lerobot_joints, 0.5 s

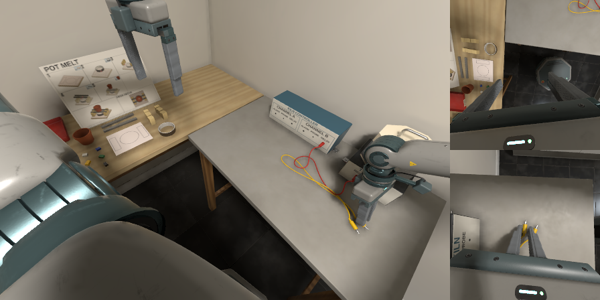R joints 99 23 -126 100 -84 77 6, 551 -198 891, -14 -31 -94, -92 40 0, 18. L joints 1 115 21 123 -57 93 -141, 382 436 1244, 0 0 -100, 0 -100 0, 128. Torso joints 760. Camera 119 46 1482, 54 37 -76, 57 -82 0
{"right_j1.pos": 98.8, "right_j2.pos": 22.8, "right_j3.pos": -125.7, "right_j4.pos": 100.1, "right_j5.pos": -84.3, "right_j6.pos": 76.9, "right_j7.pos": 6.3, "right_grip.pos": 14, "left_j1.pos": 0.7, "left_j2.pos": 115.1, "left_j3.pos": 21.3, "left_j4.pos": 123.0, "left_j5.pos": -57.2, "left_j6.pos": 93.1, "left_j7.pos": -141.5, "left_grip.pos": 100, "t1.pos": 759.8}

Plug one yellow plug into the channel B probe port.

{"right_j1.pos": 97.8, "right_j2.pos": 22.3, "right_j3.pos": -127.0, "right_j4.pos": 99.5, "right_j5.pos": -85.1, "right_j6.pos": 75.1, "right_j7.pos": 6.9, "right_grip.pos": 14, "left_j1.pos": 0.7, "left_j2.pos": 115.1, "left_j3.pos": 21.3, "left_j4.pos": 123.0, "left_j5.pos": -57.2, "left_j6.pos": 93.1, "left_j7.pos": -141.5, "left_grip.pos": 100, "t1.pos": 759.7}
